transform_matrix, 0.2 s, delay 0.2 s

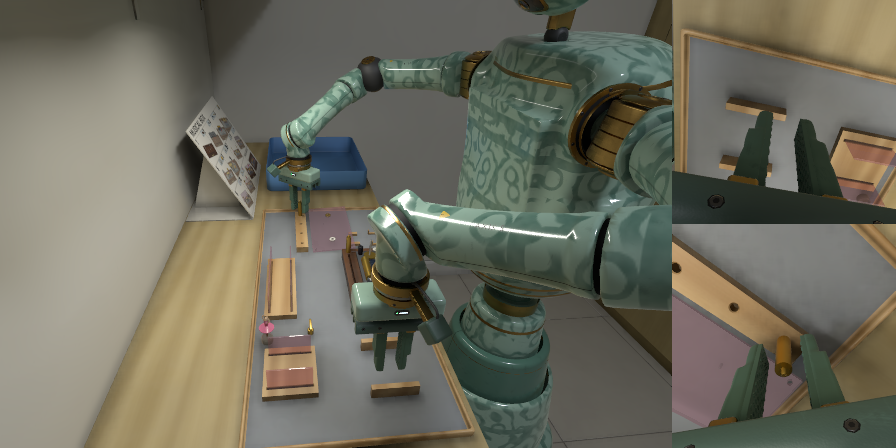R 501 -312 50, 0 0 -100, 77 -64 0, 28. L 397 327 135, -1 1 -100, 100 -1 -1, 20. Base. Camera 528 703 570, -11 -86 -49, -99 11 3
right matrix: 0.641 0.768 -0.002 0.501 0.768 -0.641 0.003 -0.312 0.001 -0.003 -1.000 0.050; gripper: 0.028
left matrix: 0.007 1.000 -0.007 0.397 1.000 -0.007 0.005 0.327 0.005 -0.007 -1.000 0.135; gripper: 0.020
base: 0.000 0.000 0.000

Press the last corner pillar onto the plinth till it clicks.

right matrix: 0.641 0.768 -0.001 0.501 0.768 -0.640 0.003 -0.312 0.002 -0.003 -1.000 0.050; gripper: 0.003
